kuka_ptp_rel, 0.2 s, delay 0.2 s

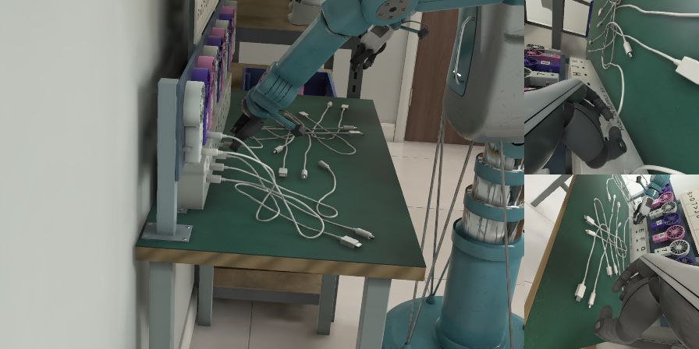R joints 87 100 -122 139 28 -23 2, 328 -325 100, 34 -20 -92, 51 86 0, 15, tips 18 26 106, 17 68 108, 7 43 74. L joints 98 27 -141 75 53 11 -1, 605 159 41, 54 2 -84, -4 100 0, 5, tips 18 -32 106, 18 -60 107, 6 -45 63. Torso joints 292. Base. Camera 453 1626 605, 5 -92 -39, -99 -8 6

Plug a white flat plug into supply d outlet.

R: PTP_REL {A1 0.14, A2 -0.17, A3 -0.34, A4 -0.07, A5 -0.52, A6 -0.02, A7 0.46}
R: GRIP(15.1)
L: PTP_REL {A1 -0.91, A2 0.15, A3 1.21, A4 -1.23, A5 -4.95, A6 -0.02, A7 4.25}
L: GRIP(0.0)
SET_torso({t1 0.9})
